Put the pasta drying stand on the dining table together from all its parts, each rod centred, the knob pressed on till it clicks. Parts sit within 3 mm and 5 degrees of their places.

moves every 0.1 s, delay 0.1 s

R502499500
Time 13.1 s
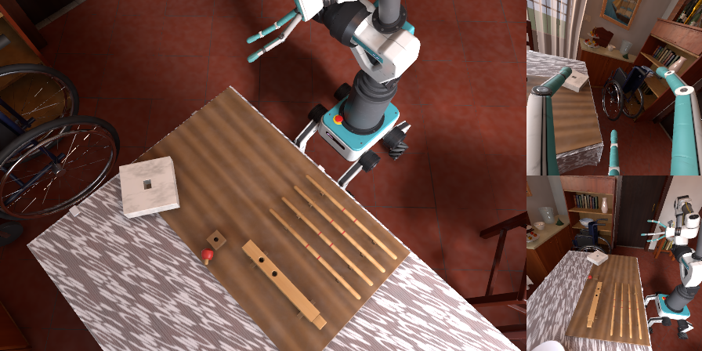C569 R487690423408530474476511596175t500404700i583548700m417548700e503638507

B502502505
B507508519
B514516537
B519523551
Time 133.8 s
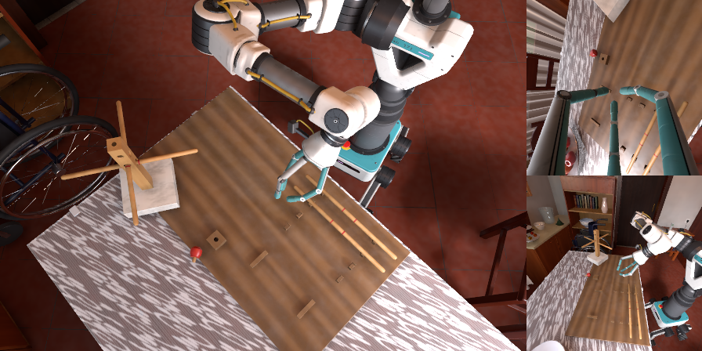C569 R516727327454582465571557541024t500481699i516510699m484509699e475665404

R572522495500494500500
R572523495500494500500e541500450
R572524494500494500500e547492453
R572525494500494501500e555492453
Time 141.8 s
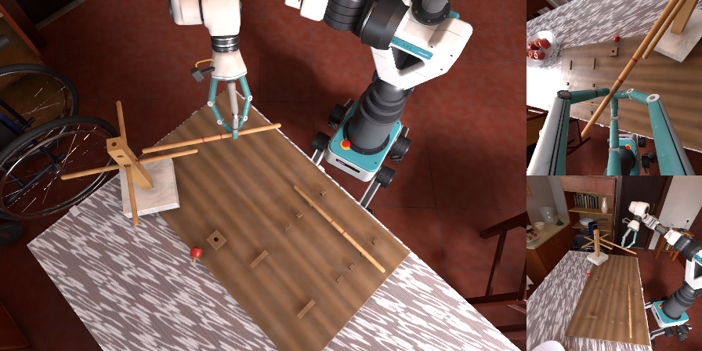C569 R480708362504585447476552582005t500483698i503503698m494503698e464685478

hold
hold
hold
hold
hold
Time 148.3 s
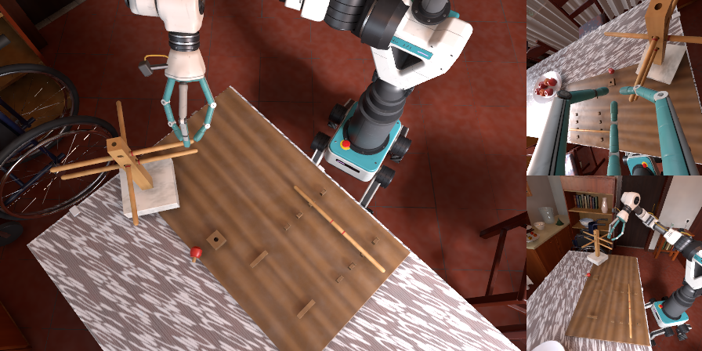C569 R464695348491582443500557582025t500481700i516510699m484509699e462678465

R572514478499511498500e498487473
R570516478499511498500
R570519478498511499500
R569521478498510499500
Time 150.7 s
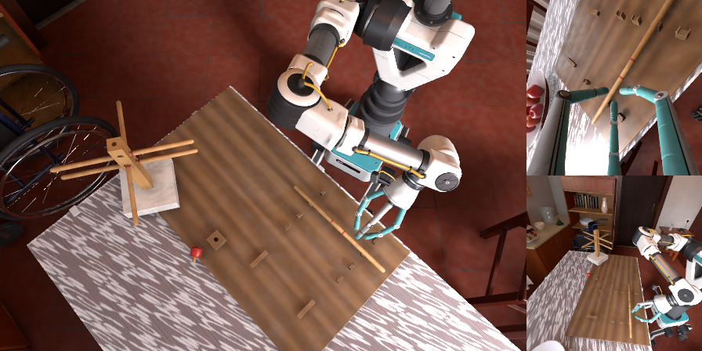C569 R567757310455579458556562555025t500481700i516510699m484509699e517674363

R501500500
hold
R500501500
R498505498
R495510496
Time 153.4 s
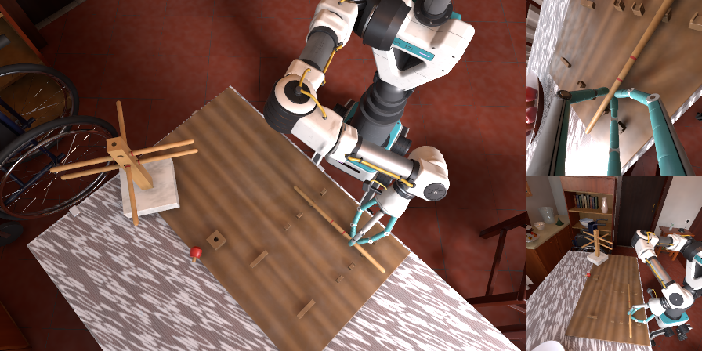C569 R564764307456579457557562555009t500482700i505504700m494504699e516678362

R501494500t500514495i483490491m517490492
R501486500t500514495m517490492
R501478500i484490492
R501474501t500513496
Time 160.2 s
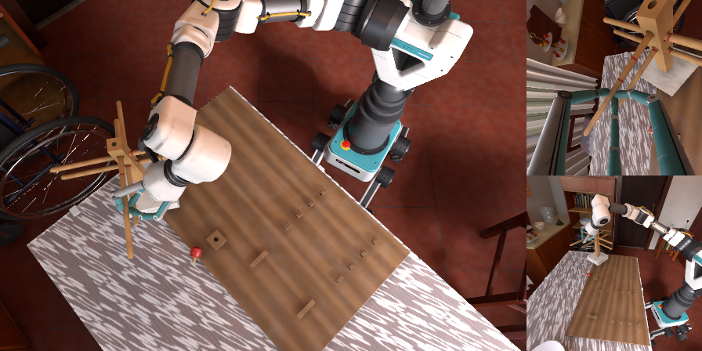C569 R426703315434574490572567520005t500484699i504504699m496504699e473659414

R492498546
R493498540
R496499528
hold
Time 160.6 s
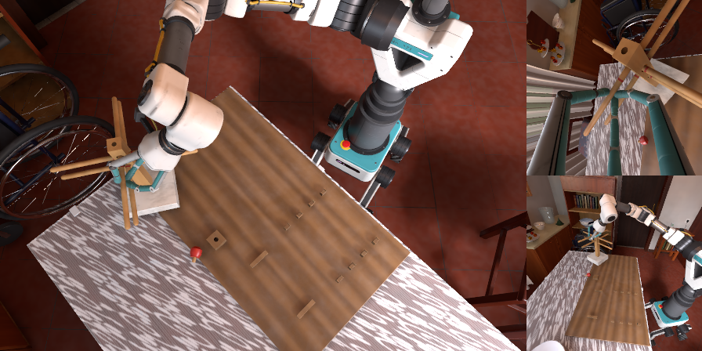C569 R423703330434574490572567520005t500484699i504504699m496503699e468660427

hold
R502498501
hold
hold
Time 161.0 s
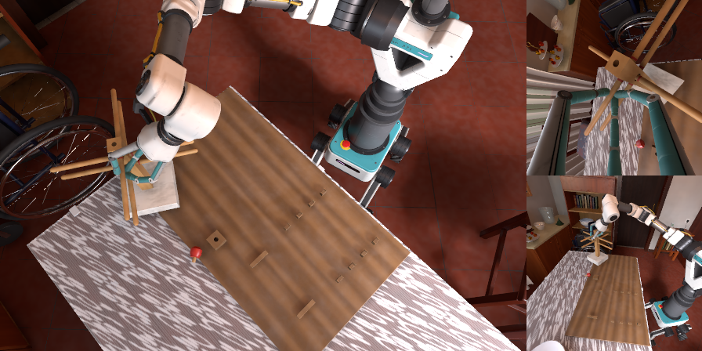C569 R422703332434575490572566520005t500484699i504504699m496504699e468660428

hold
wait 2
R501498500
hold
hold
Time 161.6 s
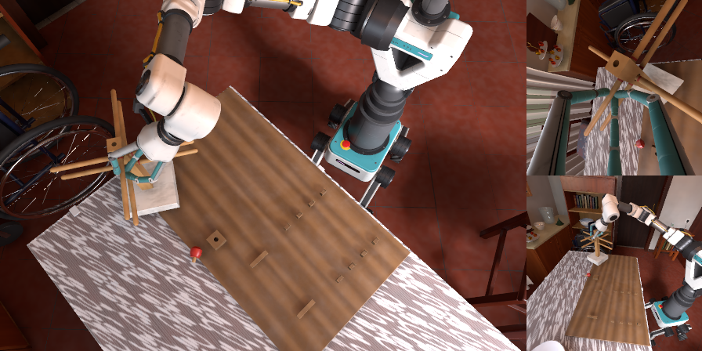C569 R422703332434575490572566520005t500484699i504504699m496503699e468660428

hold
Rt500510497i488492494m512492494
Rt500503499i496497498m504497498
Rt500499500i501500500m499500500
Rt500499500i501501500m499501500
Rt500499500i502501500m499501500
Rt500498500i502501500m498501500
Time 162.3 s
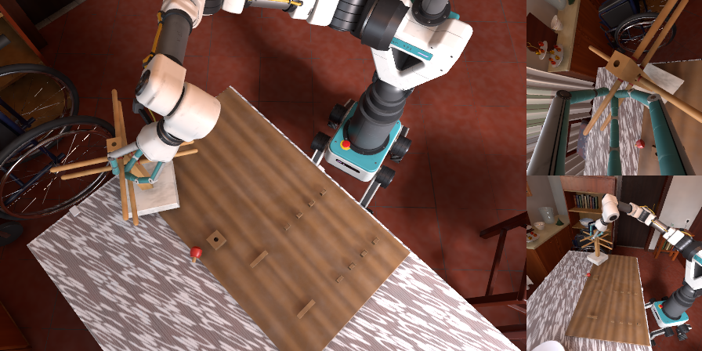C569 R422703332434575490572566520009t500482699i506505699m494504699e468660428

Rt500495500i506503500m495503500
Rt500495500i510504500m491504500
Rt500497500m492504500
Rt500501500m494502500
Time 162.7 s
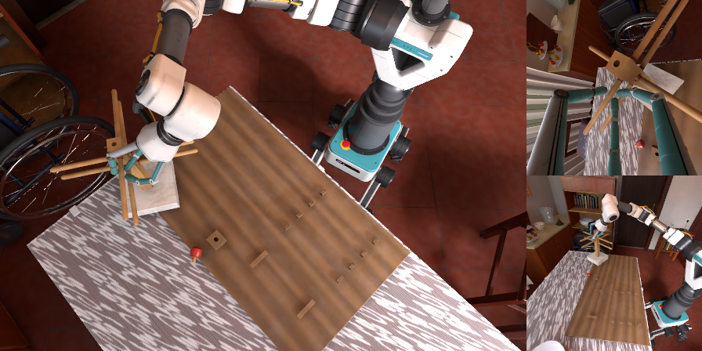C569 R422703332434575490572566520020t500477699i511508699m490507699e468660428

Rt500503500
Rt500504500
hold
hold
hold
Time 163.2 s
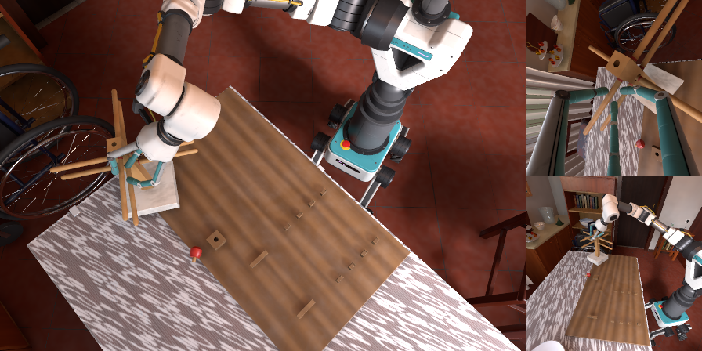C569 R422703332434575490572566520025t500481699i516510699m484509699e468660428

R510489501
R518481502500499500500t500496500i504502500m496502500
R529475502497495498500t500491500i508504500m492505500
R536478501494491495500i507504500
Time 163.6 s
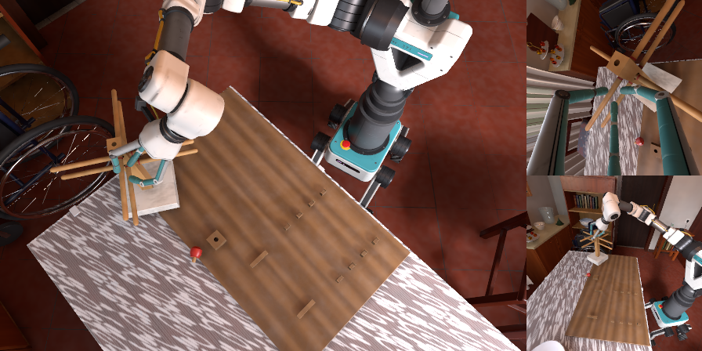C569 R426698332435575488572566521034t500476699i520511699m480511699e468658429

R539494496492486492500
R540512488492484489500
R538530480494484488500e492518510
R536541473495486488500
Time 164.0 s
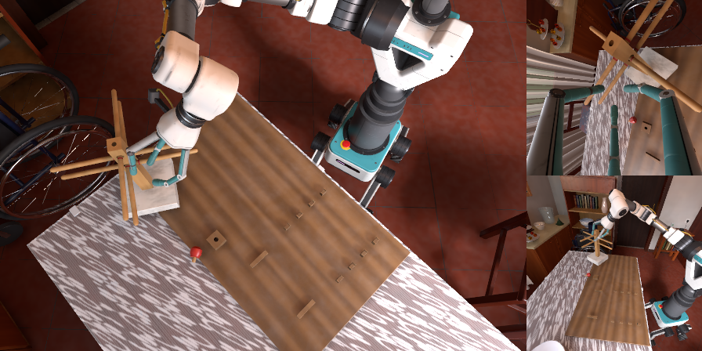C569 R439700328446579473575560528043t500472699i524514699m476514699e466661434

R533547468498489489500
R530550466500492489500
R527552464503495489500
R524554463504498490500
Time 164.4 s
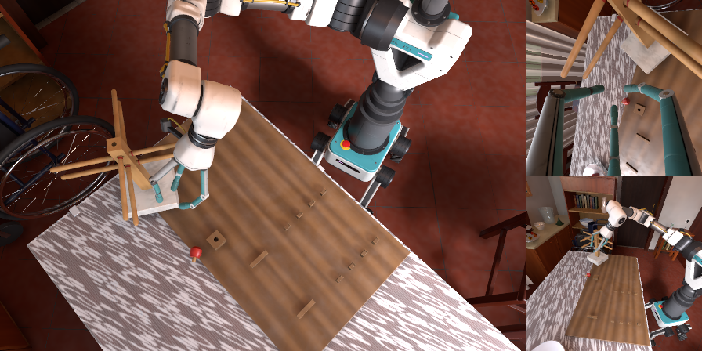C569 R450717317459585467579551535043t500472699i524514699m476514699e465667428

R521555462506501490500
R518556462508503491500
R513557464510505491500
R509557468510507492500
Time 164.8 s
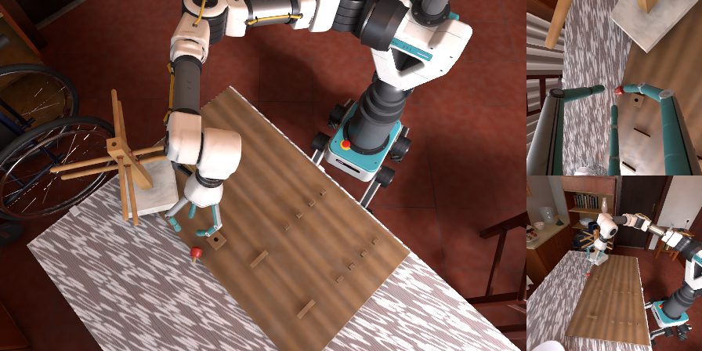C569 R456736306468592476584539537043t500472699i524514699m476514699e469673412

R504551475509507493500
R500542484506506495500
R499526492504504497500
R500513497
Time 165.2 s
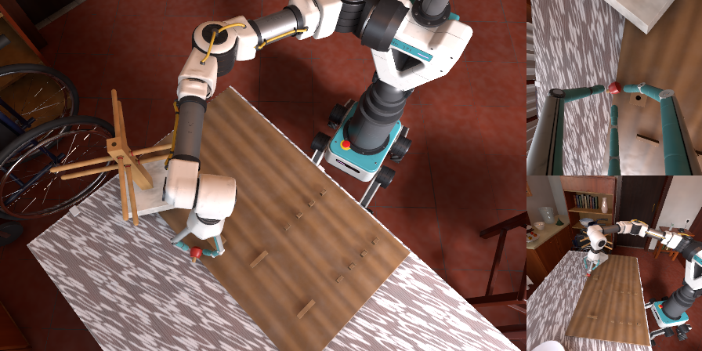C569 R457751300473596487589530534043t500472699i524514699m476514699e474680399

hold
hold
hold
R499507499e502503498
R497516499
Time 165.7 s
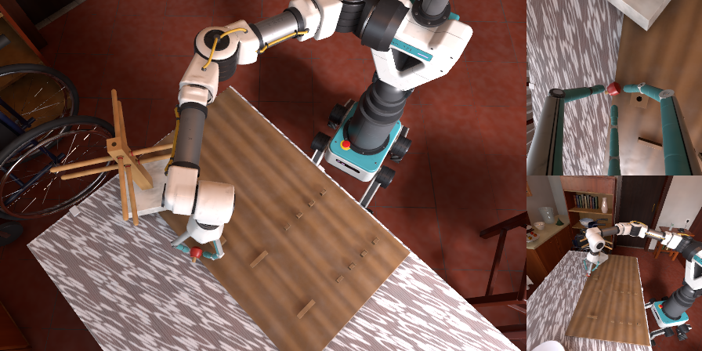C569 R457753299474596488589529534043t500472699i524514699m476514699e474681398

R495523498
R495526498
R496522498
R498516499
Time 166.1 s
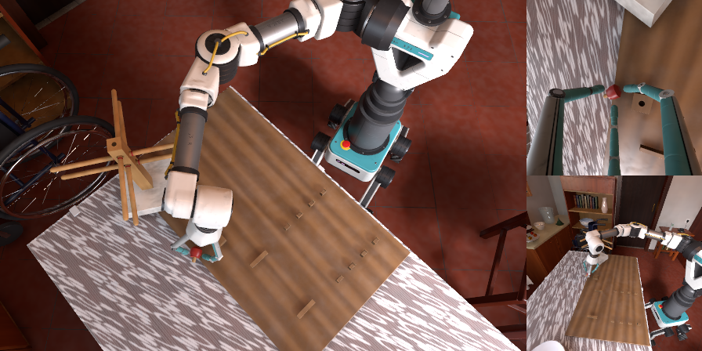C569 R455760299474596488590529534043t500472699i524514699m476514699e475684397

hold
R501504500
R501500500
hold
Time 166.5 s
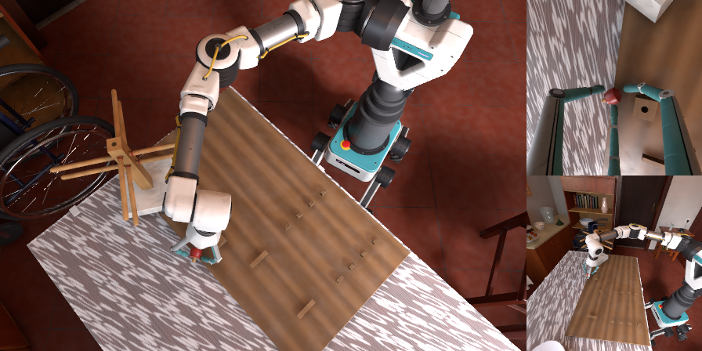C569 R455764298474596488589529534043t500472699i524514699m476514699e475686397

hold
Rt500504500i496498500m504498500
hold
Ri496498500
Rt500504500i496498500m503498500
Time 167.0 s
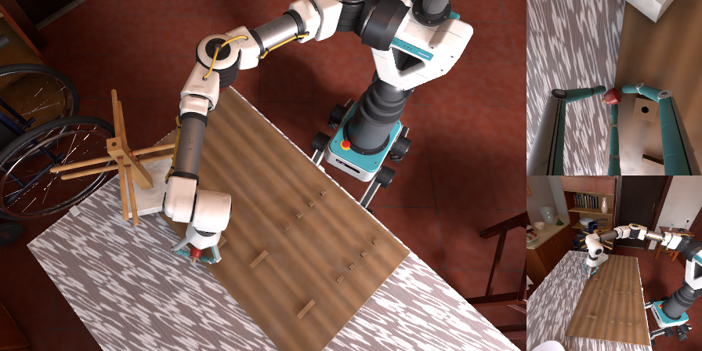C569 R455764298474596488589529534035t500475699i520512699m479512699e475686397

Ri496498500m503498500
Rt500504500i496498500m503498500
Rt500498500i496498500m499500500
Ri496497500
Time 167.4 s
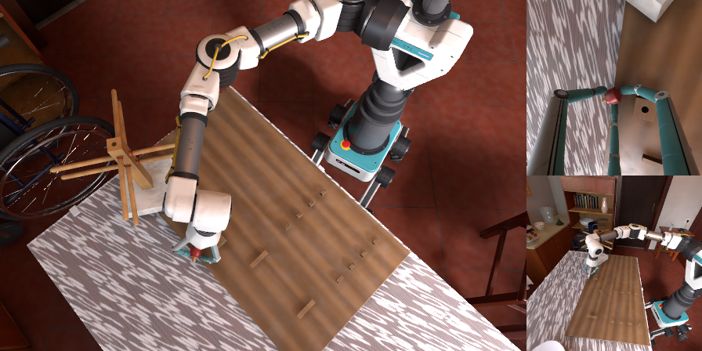C569 R455764298474596488589529534031t500478699i517510699m480512700e475686397

Rt500503499i497498499m504497499
Rt500508498i493496497m510494497
R501494500t500507499i495497498m508495498
R501485501
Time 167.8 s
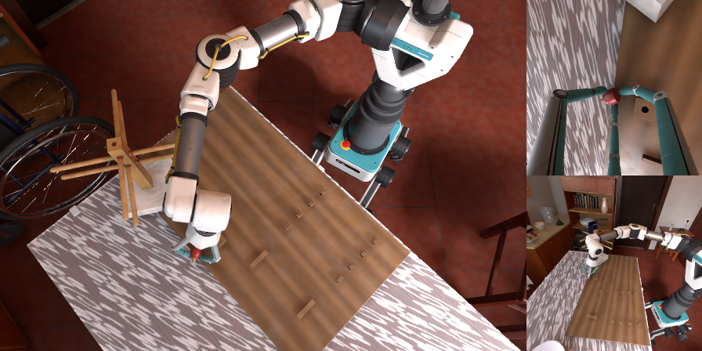C569 R455764298474596488589529534028t500477699i514508699m481512699e475686397

R502477500i495497498
R502473501m507495498
R502477501i494497498
R501485501
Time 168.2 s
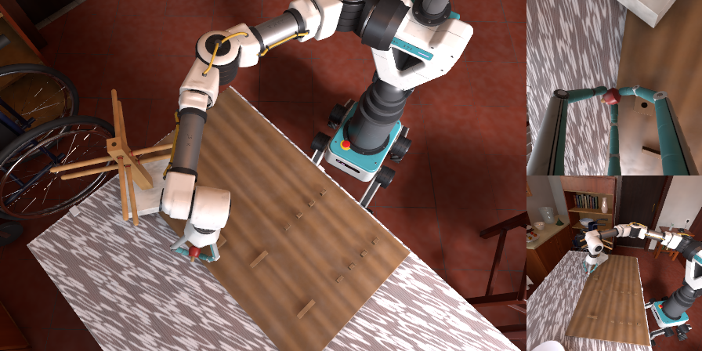C569 R455757298474596488589529534028t500477699i514508699m481512699e475682397

Rm508495498
Rt500506499
hold
Rt500506498m508494497
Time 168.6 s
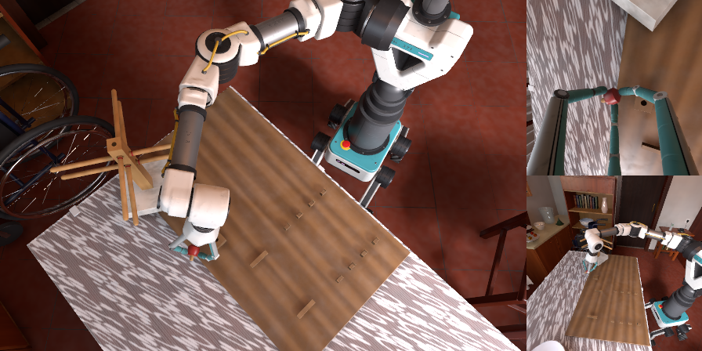C569 R455755298474596488589529534028t500478699i514508699m481512699e475682397

R502496500i493496498
R501486501503497503500t500507498m509494497
R501474502507494505500
R499461506512490507500
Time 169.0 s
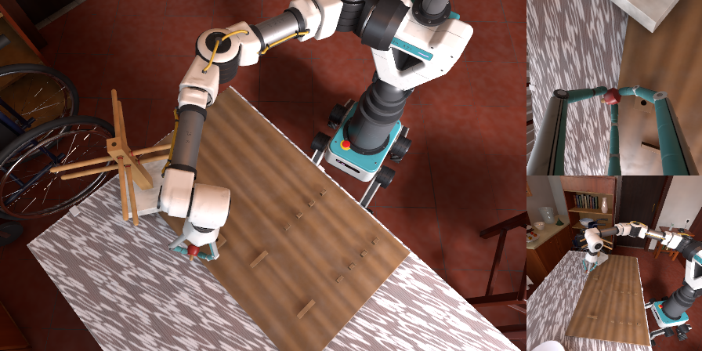C569 R454752299472595489588530537028t500478699i514508699m481512699e476680396

R497452510515488509500i492496497m509493497
R495447514517487510500
R493446516517487510500
R492447519518486510500
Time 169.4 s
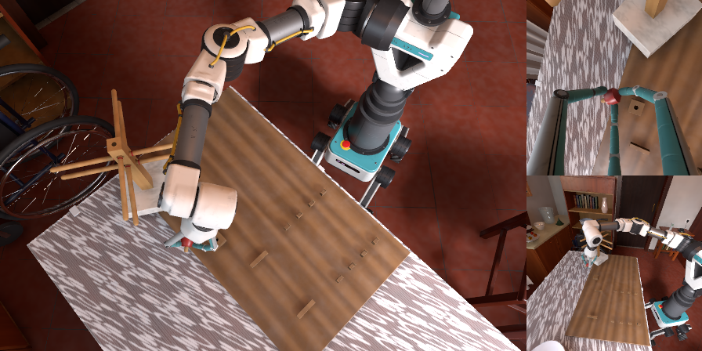C569 R452738302464593499580531552028t500478699i514508699m481512699e480673393

R490448520518486511500
R490450522518486511500
R489451523518486511500
R488453524518486511500
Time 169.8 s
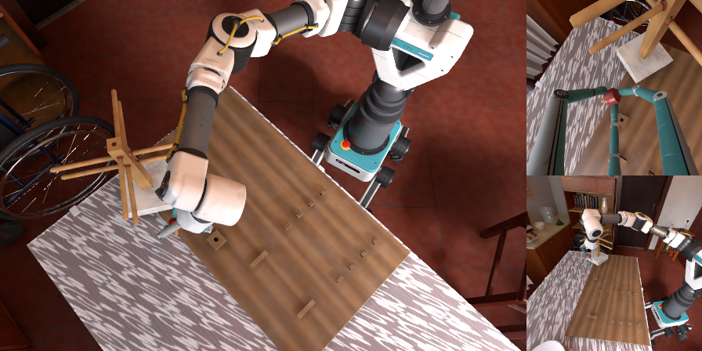C569 R448722309452587510566528569028t500478699i514508699m481512699e484664391

R488454524518486511500
R487456524518487511500
R487458524518487511500
R486460525518487510500
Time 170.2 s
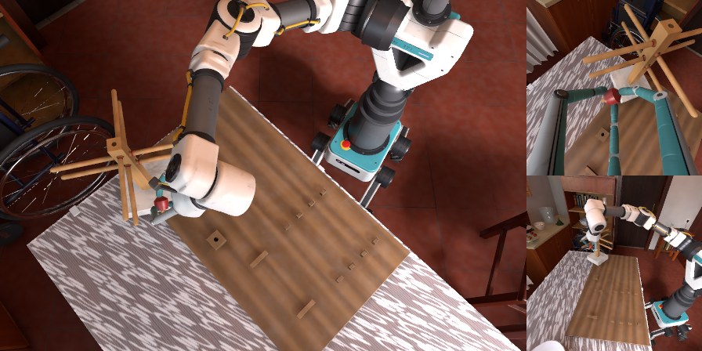C569 R441705318438576519549519585028t500478699i514508699m481512699e486654395

R486461525518486510500
R485462525518486510500
R485464525518486511500
R484467525518487511500
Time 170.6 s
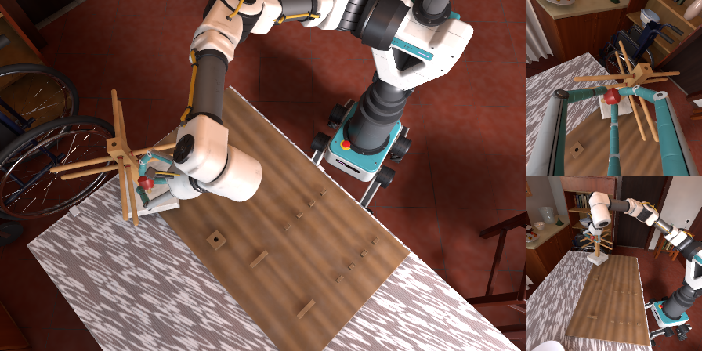C569 R436694325428566522535508593028t500478699i514508699m481512699e487649399

R484470525518487511500e499482523
R485473524517487510500
R485475524517487510500
R485479523518486510500
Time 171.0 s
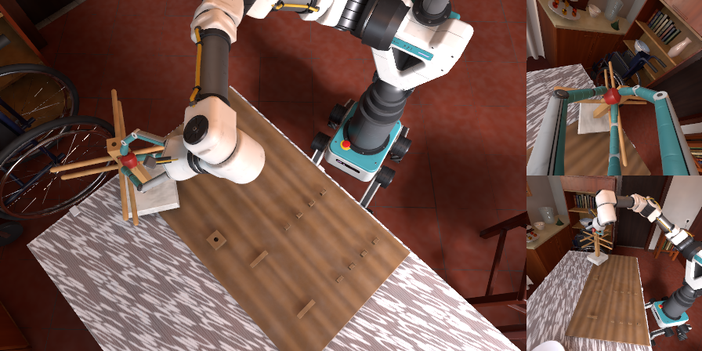C569 R430684333417552521520493598028t500478699i514508699m481512699e486642406

R484483523518486510500
R485487522518486511500i493497498m510494497
R486492520517487511500
R488498518517487511500
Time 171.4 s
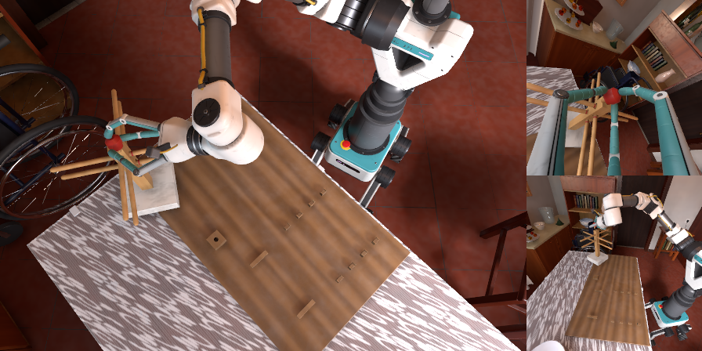C569 R422677341408536515505473596028t500478699i514509699m481512699e483638418

R489506516517487510500
R492515513517487509500
R495520510515489508500e488510516
R498517506510492505500e489512509
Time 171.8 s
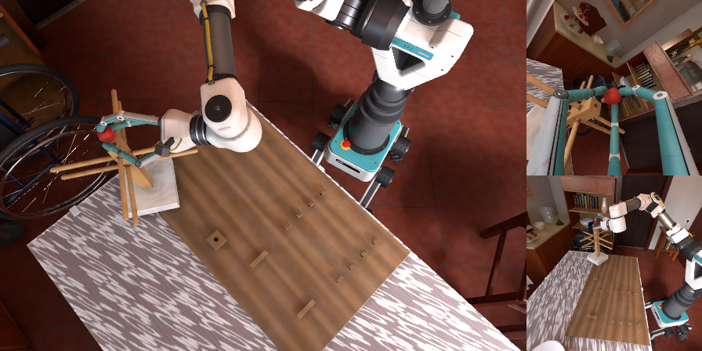C569 R418680344403523507496456590028t500478699i514509699m481512699e480638425

R500510502505496503500
R501503501
hold
hold
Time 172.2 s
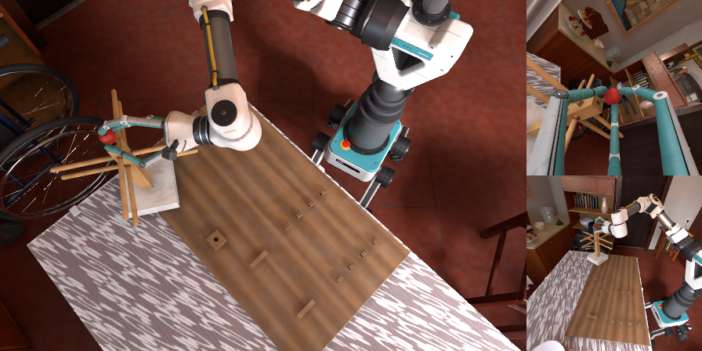C569 R418683345402520505494452587028t500478699i514509699m481512699e479640426

hold
R502502500500500501500
R502505500500500502500
R502508500
R502509501500500502500
